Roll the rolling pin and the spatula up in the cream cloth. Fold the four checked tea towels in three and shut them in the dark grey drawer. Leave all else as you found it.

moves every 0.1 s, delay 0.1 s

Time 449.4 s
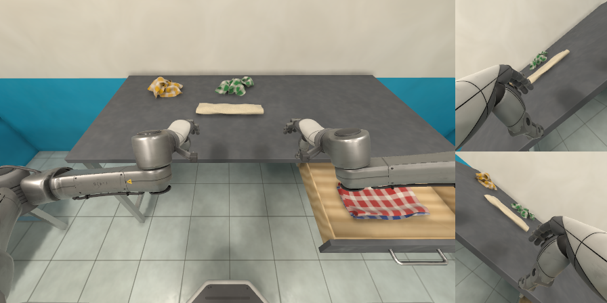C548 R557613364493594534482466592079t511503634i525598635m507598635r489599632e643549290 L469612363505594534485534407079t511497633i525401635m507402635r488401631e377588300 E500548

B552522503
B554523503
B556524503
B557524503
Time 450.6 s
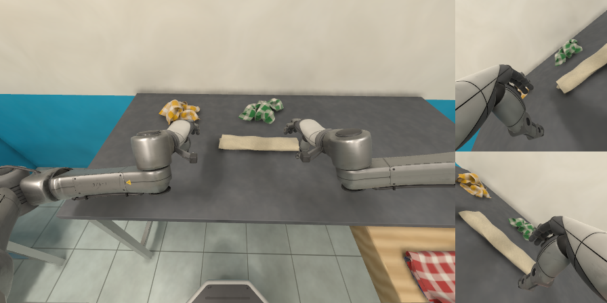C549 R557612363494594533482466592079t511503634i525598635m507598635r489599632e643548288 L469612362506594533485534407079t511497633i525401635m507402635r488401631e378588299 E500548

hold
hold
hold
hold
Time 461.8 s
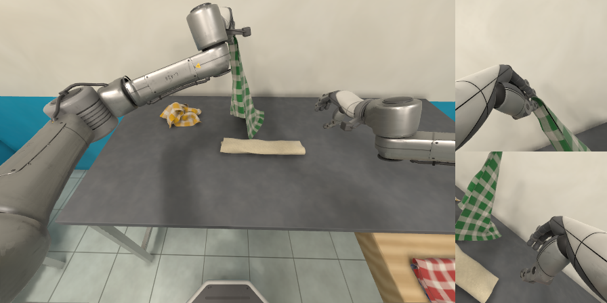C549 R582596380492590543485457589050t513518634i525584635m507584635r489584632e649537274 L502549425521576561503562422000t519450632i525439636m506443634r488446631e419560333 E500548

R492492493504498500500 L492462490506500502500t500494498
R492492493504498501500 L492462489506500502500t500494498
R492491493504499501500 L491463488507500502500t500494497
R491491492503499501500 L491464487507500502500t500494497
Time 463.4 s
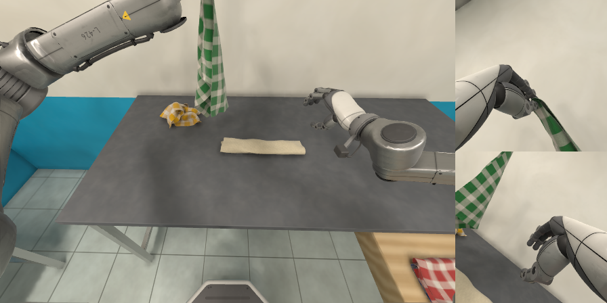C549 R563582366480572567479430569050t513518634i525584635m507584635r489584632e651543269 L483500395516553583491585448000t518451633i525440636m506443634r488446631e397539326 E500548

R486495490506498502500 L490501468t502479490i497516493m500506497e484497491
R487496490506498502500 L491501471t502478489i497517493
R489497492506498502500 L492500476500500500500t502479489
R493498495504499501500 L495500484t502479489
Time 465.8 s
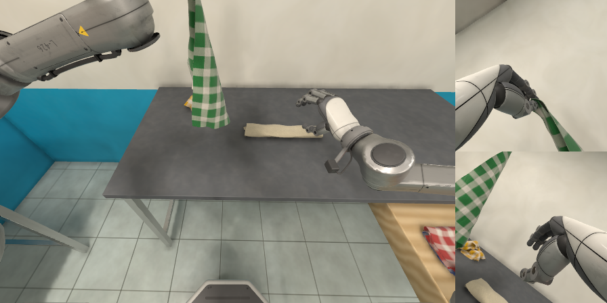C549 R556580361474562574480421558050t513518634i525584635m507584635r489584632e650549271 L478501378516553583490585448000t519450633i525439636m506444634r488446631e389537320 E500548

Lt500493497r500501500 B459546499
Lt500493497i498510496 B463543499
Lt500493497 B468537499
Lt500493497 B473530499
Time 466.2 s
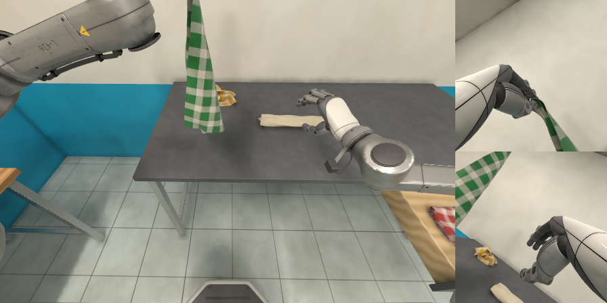C548 R556580361474561575480421558050t513518634i525584635m507584635r489584632e651549272 L478500379516553583491585448000t519450632i525439636m506444634r488447631e390538322 E500548

Lt500493497 B479523499
Lt500493498 B487515500
Lt500493498
Lt500493498
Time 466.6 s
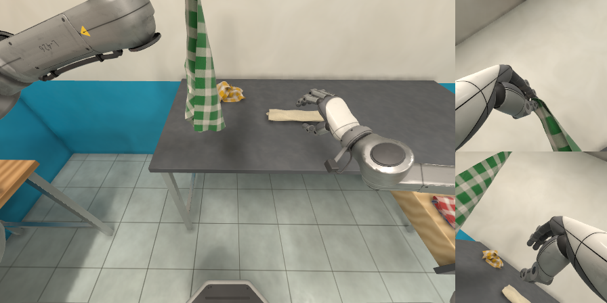C548 R556580361474562575479421558050t513518634i525584635m507584635r489584632e652549272 L478500379516553583491585448000t519450632i525440636m506444634r488447631e390538322 E500548

Lt500493497
Lt500493497
Lt500493497
Lt500493497
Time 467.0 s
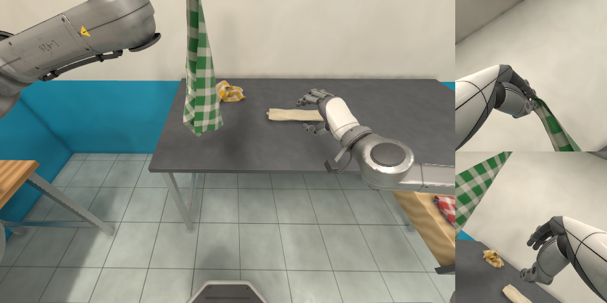C549 R556581361474562574480421558050t513518634i525584635m507584635r489584632e650549271 L478501379516553583490585448000t519450632i525439636m506444634r488447631e389537320 E500548

Lt500493497
Lt500493497
Lt500493497
Lt500493498
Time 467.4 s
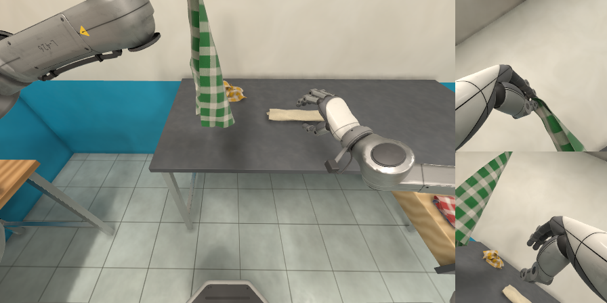C549 R556580361474562574480421558050t513518634i525584635m507584635r489584632e651549271 L478500378516553583490585448000t519450632i525439636m506444634r488447631e390537321 E500548

Lt500493498
Lt500493498
Lt500493497
Lt500493497
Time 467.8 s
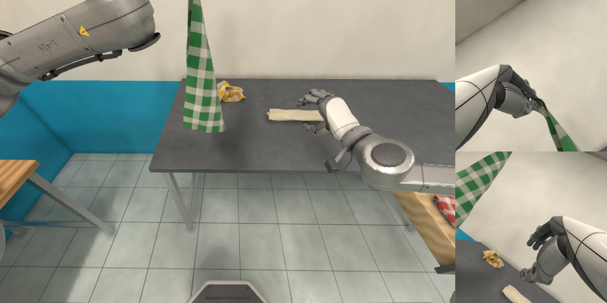C549 R556580361474562574480421558050t513518634i525584635m507584635r489584632e651549271 L478500378516553583490585448000t519450633i525439636m506443634r488447631e390537321 E500548

Lt500493497
Lt500493497 E501496
Lt500493497 E507478
Lt500493497 E516452
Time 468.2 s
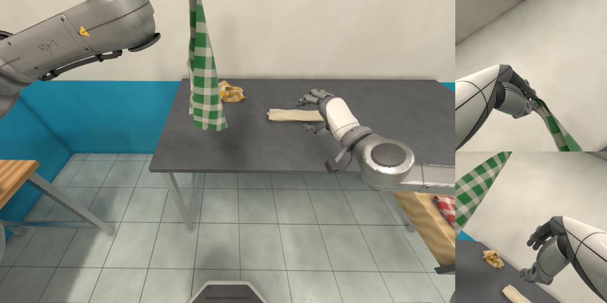C548 R556580361474562574480421558050t513518634i525584635m507584635r489584632e651549271 L479500378516553583490585448000t519450632i525439636m506444634r488447631e390537321 E500548

Lt500493497 E523432
Lt500493498 E522434
Lt500493498 E515455
Lt500493498
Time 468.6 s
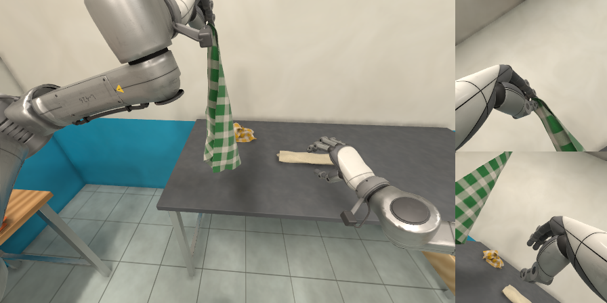C535 R566585353480562576484421560050t513518634i525584635m507584635r489584632e653553256 L490505377522553582486585449000t519450632i525439636m506444634r488447631e397542327 E504535

Lt500493497
Lt500493497
Lt500493497
Lt500493497
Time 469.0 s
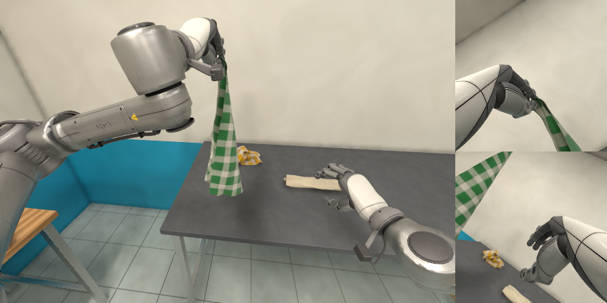C531 R570586351482562577486421560050t513518634i525584635m507584635r489584632e654555251 L494507377525553581485585449000t519450632i525439636m506444634r488447631e400544329 E506530

Lt500493497
Lt500493497
Lt500493497
Lt500493498
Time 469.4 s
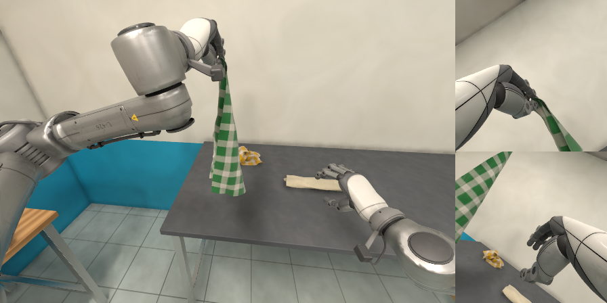C531 R570586351482562577486421560050t513518634i525584635m507584635r489584632e654555251 L494507377525553581485585449000t519450632i525439636m506444634r488447631e400544329 E506530

Lt500493498
Lt500493498
Lt500493497
Lt500493497
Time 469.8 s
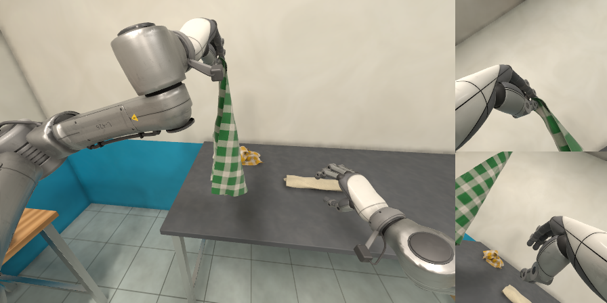C531 R570586351482562577486421560050t513518634i525584635m507584635r489584632e654555251 L494507377525553581485585449000t519450633i525439636m506443634r488447631e400544329 E506530

Lt500493497
Lt500493497
Lt500493497
Lt500493497
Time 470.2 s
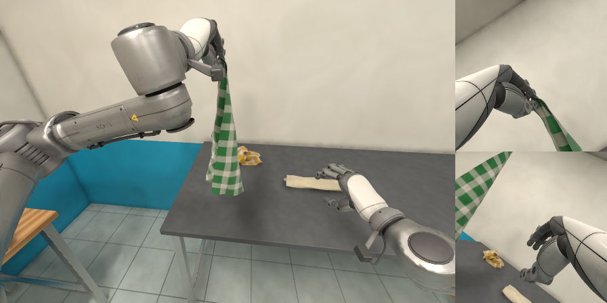C531 R570586351482562577486421560050t513518634i525584635m507584635r489584632e654555251 L494507377525553581485585449000t519450632i525439636m506444634r488447631e400544329 E506530

Lt500493497
Lt500493498
Lt500493498
Lt500493498
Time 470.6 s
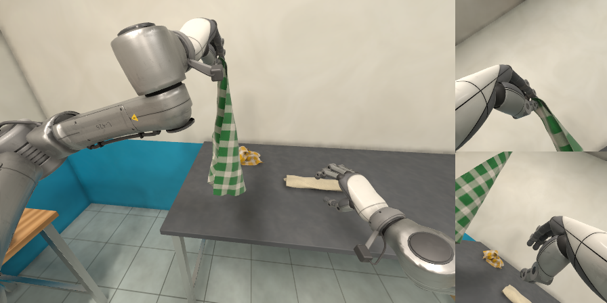C531 R570586351482562577486421560050t513518634i525584635m507584635r489584632e654555251 L494507377525553581485585449000t519450632i525439636m506444634r488447631e400544329 E506530

Lt500493497
Lt500493497
Lt500493497
Lt500493497
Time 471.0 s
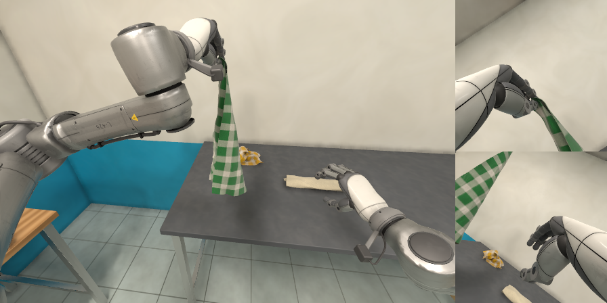C531 R570586351482562577486421560050t513518634i525584635m507584635r489584632e654555251 L494507377525553581485585449000t519450633i525439636m506443634r488447631e400544329 E506530

Lt500493497
Lt500493497
Lt500493497
Lt500493498
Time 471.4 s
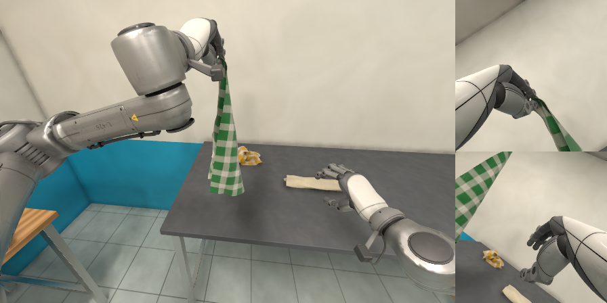C531 R570586351482562577486421560050t513518634i525584635m507584635r489584632e654555251 L494507377525553581485585449000t519450632i525439636m506444634r488447631e400544329 E506530

Lt500493498
Lt500493497
Lt500493497
Lt500493497
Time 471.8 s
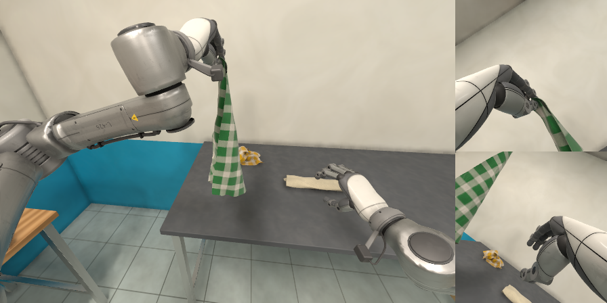C531 R570586351482562577486421560050t513518634i525584635m507584635r489584632e654555251 L494507377525553581485585449000t519450633i525439636m506443634r488447631e400544329 E506530

Lt500493497
Lt500493497
Lt500493497
Lt500493498
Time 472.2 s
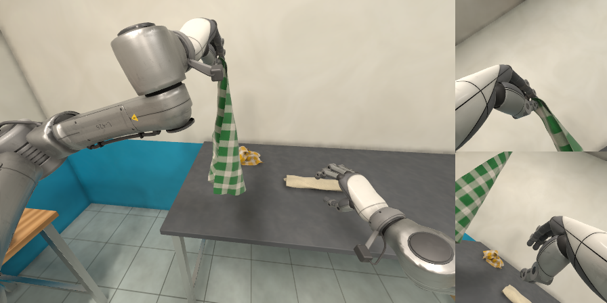C531 R570586351482562577486421560050t513518634i525584635m507584635r489584632e654555251 L494507377525553581485585449000t519450632i525439636m506444634r488447631e400544329 E506530

Lt500493498
Lt500493498
Lt500493497
Lt500493497
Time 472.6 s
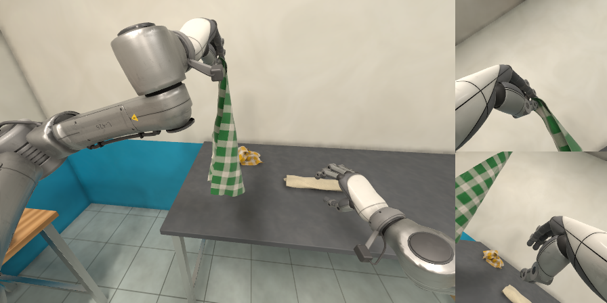C531 R570586351482562577486421560050t513518634i525584635m507584635r489584632e654555251 L494507377525553581485585449000t519450633i525439636m506443634r488447631e400544329 E506530

Lt500493497
Lt500493497
Lt500493497
Lt500493497
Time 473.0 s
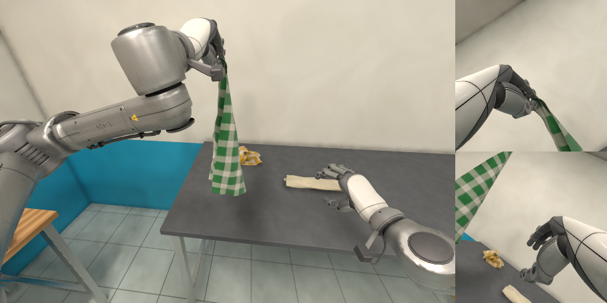C531 R570586351482562577486421560050t513518634i525584635m507584635r489584632e654555251 L494507377525553581485585449000t519450632i525439636m506444634r488447631e400544329 E506530

Lt500493497
Lt500493498
Lt500493498
Lt500493498
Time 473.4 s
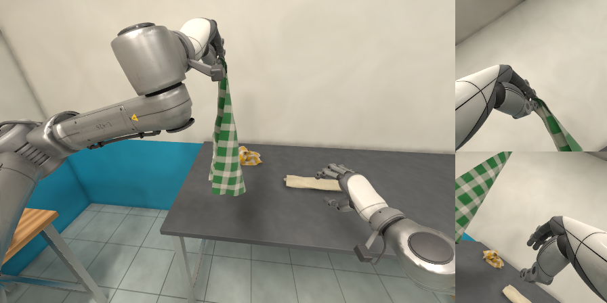C531 R570586351482562577486421560050t513518634i525584635m507584635r489584632e654555251 L494507377525553581485585449000t519450632i525439636m506444634r488447631e400544329 E506530

Lt500493497
Lt500493497
Lt500493497
Lt500493497
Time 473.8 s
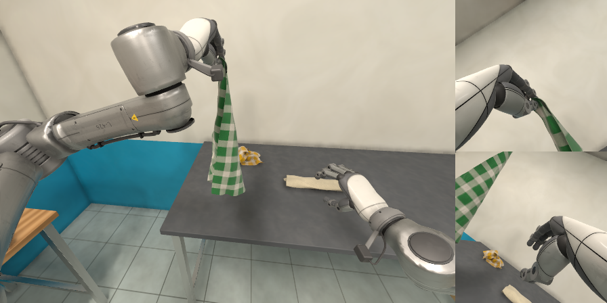C531 R570586351482562577486421560050t513518634i525584635m507584635r489584632e654555251 L494507377525553581485585449000t519450632i525439636m506444634r488447631e400544329 E506530

Lt500493497
Lt500493497
Lt500493497
Lt500493498
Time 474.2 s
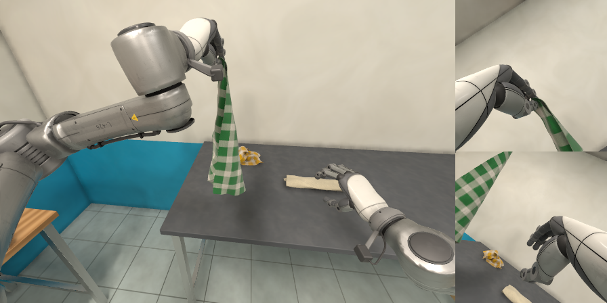C531 R570586351482562577486421560050t513518634i525584635m507584635r489584632e654555251 L494507377525553581485585449000t519450632i525439636m506444634r488447631e400544329 E506530

Lt500493498
Lt500493498
Lt500493497
Lt500493497
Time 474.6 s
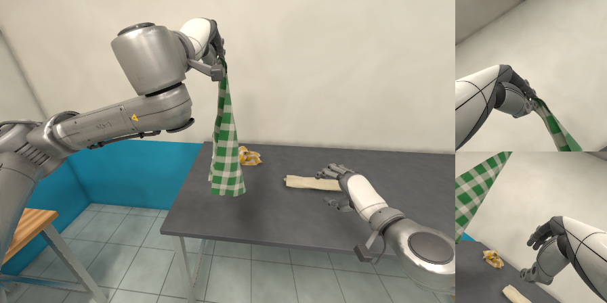C531 R570586351482562577486421560050t513518634i525584635m507584635r489584632e654555251 L494507377525553581485585449000t519450633i525439636m506443634r488447631e400544329 E506530

Lt500493497
Lt500493497
Lt500493497
Lt500493497
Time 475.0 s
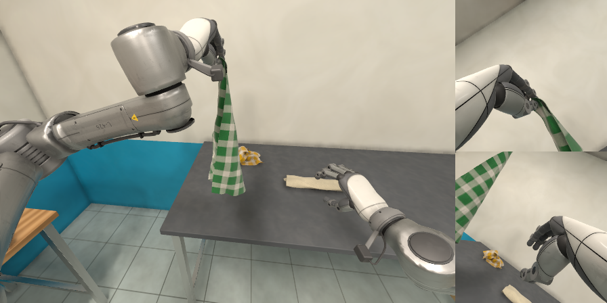C531 R570586351482562577486421560050t513518634i525584635m507584635r489584632e654555251 L494507377525553581485585449000t519450632i525439636m506444634r488447631e400544329 E506530

Lt500493497
Lt500493498
Lt500493498
Lt500493498
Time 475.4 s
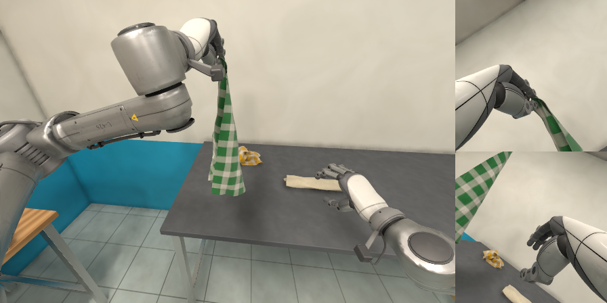C531 R570586351482562577486421560050t513518634i525584635m507584635r489584632e654555251 L494507377525553581485585449000t519450633i525439636m506444634r488447631e400544329 E506530

Lt500493497
Lt500493497
Lt500493497
Lt500493497
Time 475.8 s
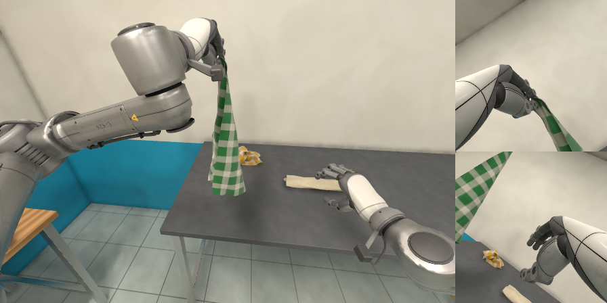C531 R570586351482562577486421560050t513518634i525584635m507584635r489584632e654555251 L494507377525553581485585449000t519450632i525439636m506444634r488447631e400544329 E506530

Lt500493497
Lt500493497
L499499499500501500500t500493497
L498499498500505501500t500493497
L496499498500509501500t500493498
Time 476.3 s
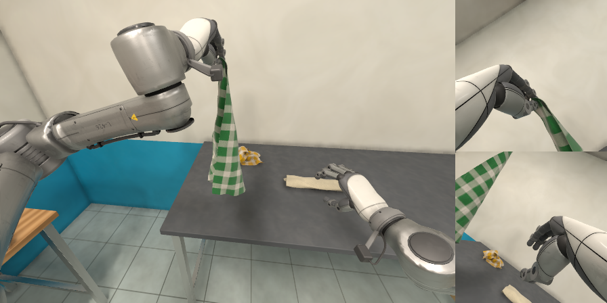C531 R570586351482562577486421560050t513518634i525584635m507584635r489584632e654555251 L495507377526553581484585449000t519450632i525439636m506444634r488447631e399544329 E506530

L495499497499512501500t500493498
L495500497499512501500t500493497
L495500497500512501500t500492497m500503499
L496500498500513501500t500493497m500502499
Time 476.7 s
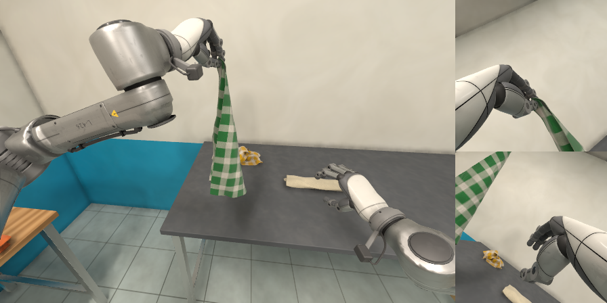C531 R570586351482562577486421560050t513518634i525584635m507584635r489584632e654555251 L494507376537555575474584452000t519450632i525439636m506443635r488447631e393546325 E506530

L496500498499513501500t500491497m500503499
L496500498499512501500t501488495i498512495
L496500497500512502500t501486494i497513495m500504498
L496499497500512502500t500493497i498509497m500502499
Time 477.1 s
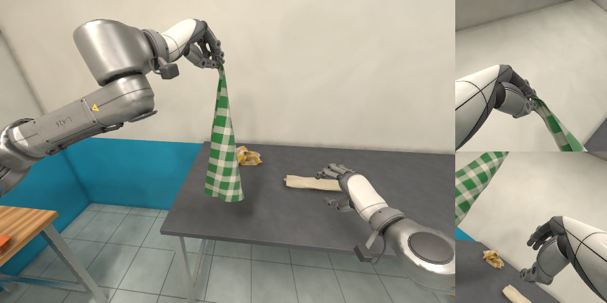C531 R570586351482562577486421560050t513518634i525584635m507584635r489584632e654555251 L493507375549556566463583457000t519450633i526440636m507443635r488447631e385547320 E506530

L496500497499512501500t500492497i498510497m500503499
L496500497499512501500t501489495i498512496m500504498e486492487
L496500497499512501500t500491496i498510496m500503498
L496500496499512501500t501488495i497511495m499504498
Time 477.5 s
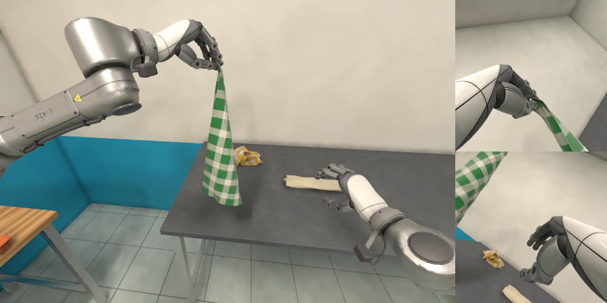C531 R570587351482562577486421560050t513518634i525584635m507584635r489584632e654555251 L492508374559558556454581464000t518451633i526440636m507444635r488447631e379545315 E506530

L496500496500513502500t501485494i497513495
L496500497500513502500t501482492i497514494m499505497
L496500497499512501500t502480491i497516494m500506497
L496500497499511501500t502477489i496517493m500507497
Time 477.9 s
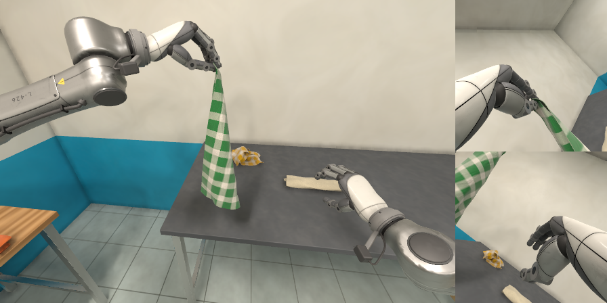C531 R570587351482562577486421560050t513518634i525584635m507584635r489584632e654555251 L491509373567560544446580473000t519450633i525440636m506444635r488447631e374538308 E506530

L496500498499511502500t502478489m500507497
L497500497499512502500t502478489
L498500495499512502500t502479489
L497501495499512502500t502479489i499519492
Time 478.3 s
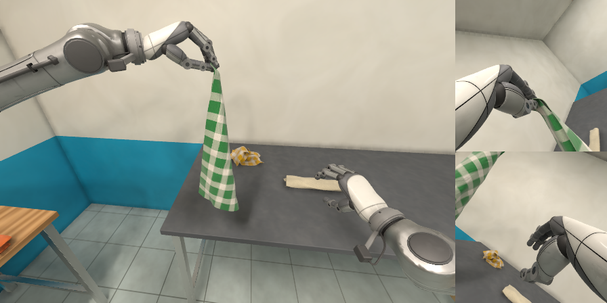C531 R570587351482562577486421560050t513518634i525584635m507584635r489584632e654555252 L490509372572562531441578482000t519449632i523439636m506445634r488447631e372531305 E506530

L497501496499513502500t502479490
L497500496499513502500t502479490
L498500496499512502500t502479490
L498500496500512502500t502479490
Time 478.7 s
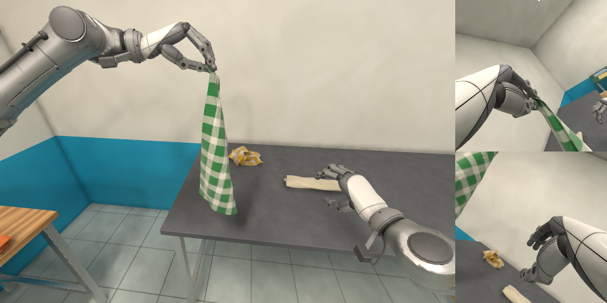C531 R570587351482562577486421560050t513518634i525584635m507584635r489584632e654555251 L489510370575564517436577492000t519448632i528441636m506444635r488447631e377541312 E506530

L498501497500513501500t502479489r500501500
L498501498499513501500t502479489
L498500498499512502500t502479489e517504513
L498500497499512502500t502479489
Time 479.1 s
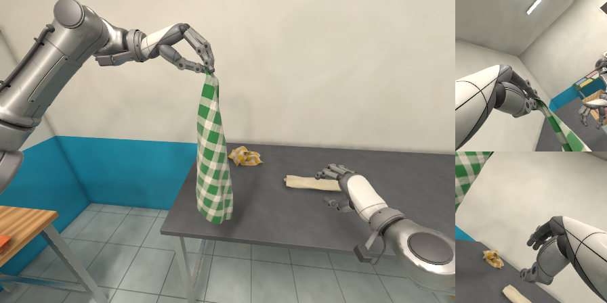C531 R570587351482562577486421560050t513518634i525584635m507584635r489584632e654555251 L488510368576565503434575504000t519448632i528441636m506444635r488448631e384546319 E506530

L498499497499512502500t502479490
L498500497499512502500t501482492i494515494
L498500497499512502500t502479490i494517493
L499500498500512502500t502479489
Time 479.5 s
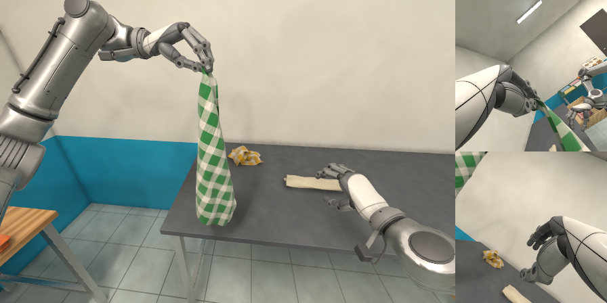C531 R570586351482562577486421560050t513518634i525584635m507584635r489584632e654555251 L487510367573567489434574515000t519447632i527440636m506444635r488448631e391546324 E506530

L499500499500512502500t502479489m500508496
L499500498499512502500t502479489i494518492
L499500498499512502500t502480489e527501513
L499499498500512502500t501483491i494516493m499507496
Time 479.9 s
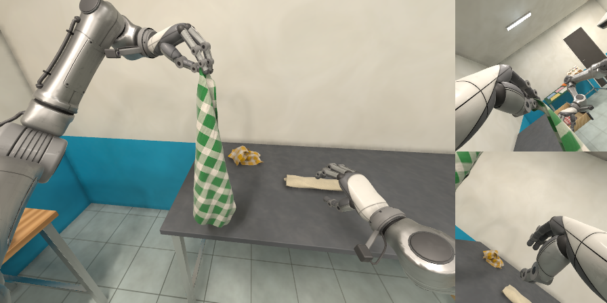C531 R570586350482562577486421560050t513518634i525584635m507584635r489584632e654555251 L487511366568569475436572526000t519447632i528441636m507444635r488448631e400545329 E506530

L500500499499512502500t502481490i494517492
L500499499499511502500t501482492i495516493m499507497
L500499498500507501500t502481491i496518492
L499499498t501488495i497515494m500505498
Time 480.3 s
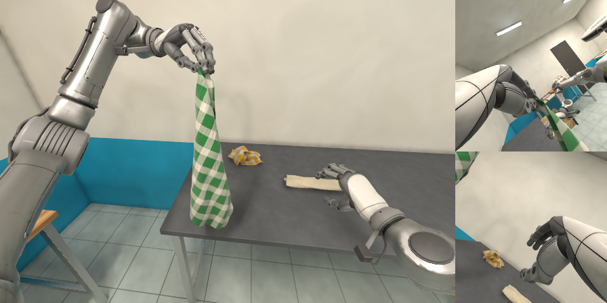C531 R570586350482562577486421560050t513518634i525584635m507584635r489584632e654555251 L487511366561570464440571536000t519447632i525439637m506444635r488448631e410544333 E506530

Lt500494498i498512496m501503499
Lt500494498
Lt500494498
Lt500494497
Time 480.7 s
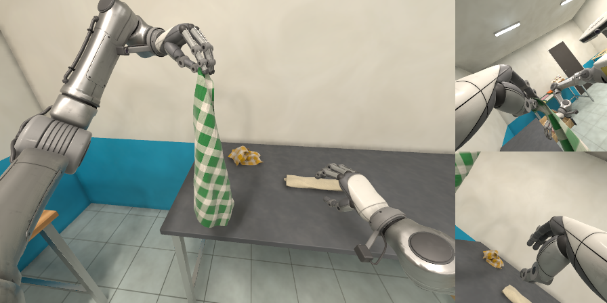C531 R570586350482562577486421560050t513518634i525584635m507584635r489584632e654555251 L487511366561570463440571537000t519448632i527438637m506444635r488448631e411543334 E506530

Lt500493497
Lt500493497
Lt500493498
Lt500493498
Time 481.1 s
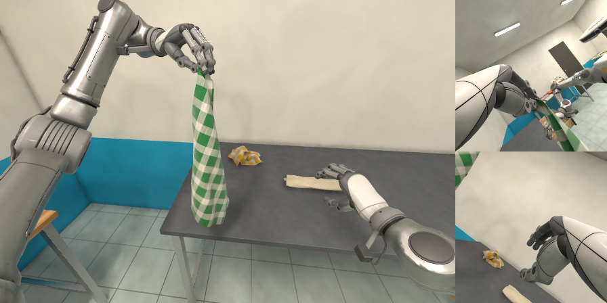C531 R570586350482562577486421560050t513518634i525584635m507584635r489584632e654555251 L487511366561571463440571536000t519448632i527439637m507444635r488448631e411543334 E506530

Lt500493497
Lt500493497m500504498
Lt500493497
Lt500493497
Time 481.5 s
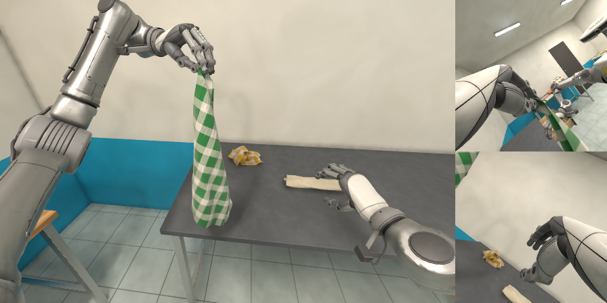C531 R570586350482562577486421560050t513518634i525584635m507584635r489584632e654555251 L487511366561571463440571536000t519448632i527439637m507444635r488448631e411543334 E506530

Lt500493497
Lt500493497
Lt500493497
Lt500493497
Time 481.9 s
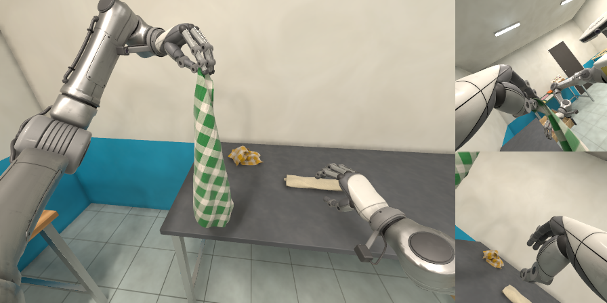C531 R570586350482562577486421560050t513518634i525584635m507584635r489584632e654555251 L487511366561571463440571536000t519448632i527439637m507444635r488448631e411543334 E506530

Lt500493497
Lt500493498
Lt500492498
Lt500493497
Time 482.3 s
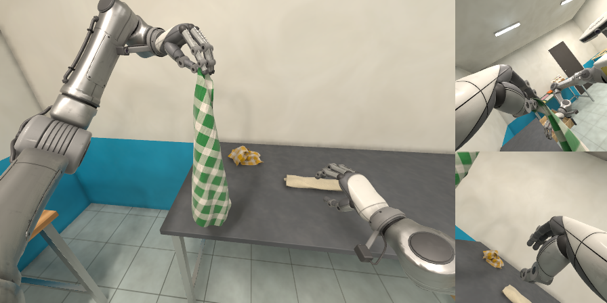C531 R570586350482562577486421560050t513518634i525584635m507584635r489584632e654555251 L487511366561571463440571536000t519448632i527439637m507444635r488448631e411543334 E506530

Lt500493497
Lt500493497
Lt500492497
Lt500492497
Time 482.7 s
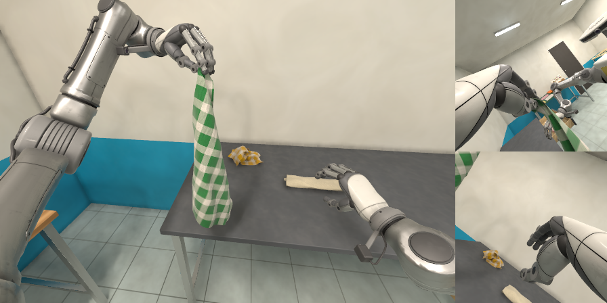C531 R570586350482562577486421560050t513518634i525584635m507584635r489584632e654555251 L487511366561571463440571536000t519448632i527439637m507444635r488448631e411543334 E506530

Lt500492497
Lt500492497
Lt500493497
Lt500493497
